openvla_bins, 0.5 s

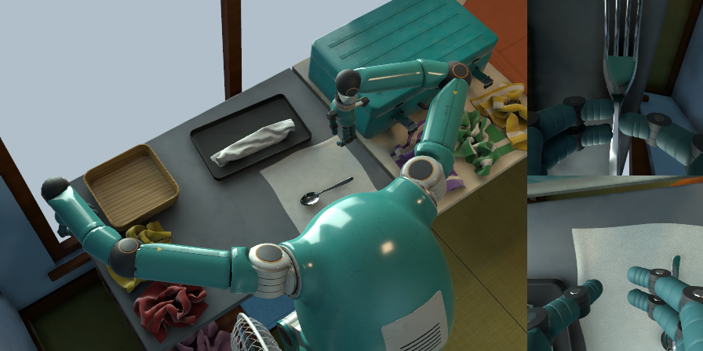R 223 -119 1938, -1 55 84, 52 72 -46, 22, tips 0 -20 146, 12 19 147, -12 19 147. L -518 148 1866, 4 47 88, -75 60 -29, 3, tips 0 12 129, 12 -8 130, -12 -9 130. Base. Camera 2466, 2 -52 -85

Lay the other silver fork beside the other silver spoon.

128 128 128 128 128 128 44 128 128 128 128 128 128 128 128 128 127 124 120 128 128 128 0 128 128 128 128 128 128 128 128 128 128 128 128
